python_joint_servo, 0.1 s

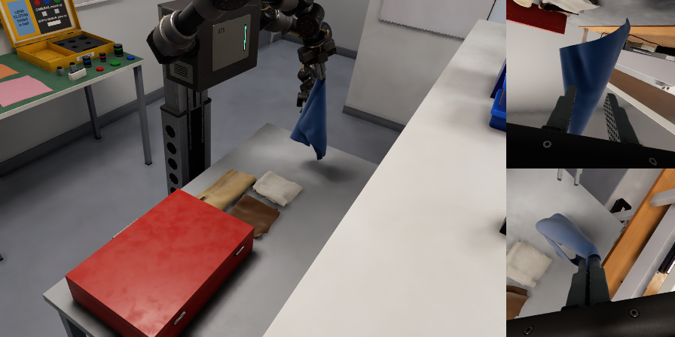R joints 131 11 -111 104 -43 25 49, 501 26 423, 14 39 -91, 54 74 40, 2. L joints 44 68 -102 124 27 11 45, 407 188 176, 50 -86 -9, 86 51 0, 36. Torso joints 795. Base. Camera 1027 -1113 941, -45 66 -60, 80 60 7
right.servo_j([2.292, 0.198, -1.941, 1.808, -0.754, 0.428, 0.863])
right.gripper.move(0.002)
left.servo_j([0.761, 1.185, -1.786, 2.161, 0.474, 0.187, 0.794])
left.gripper.move(0.036)
torso.move(0.795)
base.move(0.000, 0.000, 0.000)

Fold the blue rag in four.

right.servo_j([2.311, 0.187, -1.958, 1.818, -0.747, 0.418, 0.735])
right.gripper.move(0.000)
